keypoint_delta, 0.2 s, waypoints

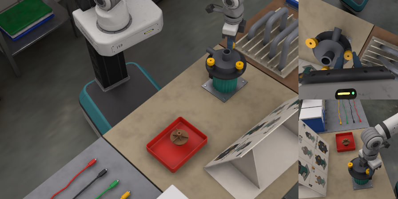R 198 1200 1191, 0 100 0, 36 0 93, 26. Camera 1368, -7 78 62, 100 9 0

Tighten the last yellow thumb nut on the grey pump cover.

R500499500501501484499501516
